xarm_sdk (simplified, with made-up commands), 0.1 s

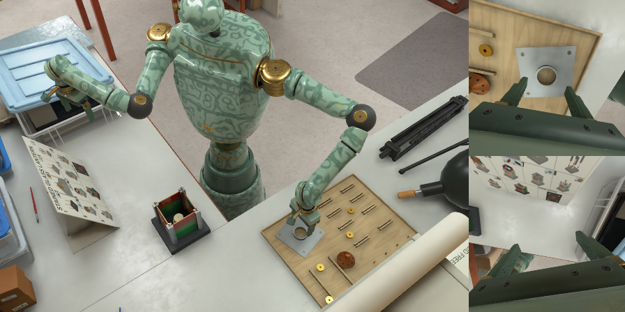R 408 -398 1122, 0 0 -100, 0 -100 0, 110. L 296 492 865, 0 0 -100, -45 -89 0, 74. Base. Camera 1028 661 2142, -54 -33 -77, -50 87 -2
right.set_servo_cartesian([408.0, -398.2, 1121.8, 180.0, 0.0, 0.0])
right.set_gripper_position(850)
left.set_servo_cartesian([296.1, 491.5, 865.2, 179.9, 0.1, -26.7])
left.set_gripper_position(574)
base.move(0.0, 0.0, 0.0)

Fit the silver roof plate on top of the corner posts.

right.set_servo_cartesian([408.0, -398.4, 1121.7, 180.0, 0.0, 0.0])
left.set_servo_cartesian([296.4, 491.7, 857.8, 179.9, 0.1, -26.7])
